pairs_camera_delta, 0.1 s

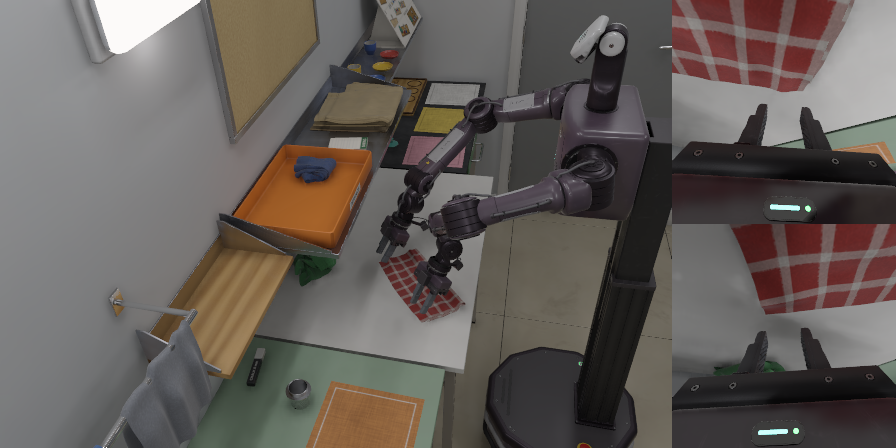R 156 101 1982, -40 81 43, 28 55 -79, 40. L 249 242 1781, -36 86 36, 47 50 -72, 40. Base. Camera 1324, -8 -80 -59

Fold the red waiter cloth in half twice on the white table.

R: position x=-3 y=+2 z=+1 rotation rx=+0.2 ry=-1.5 rz=-0.3 | L: position x=-3 y=+3 z=+0 rotation rx=-0.7 ry=+1.2 rz=+0.8 | base forward=+0 left=+0 turn_left=+0.0
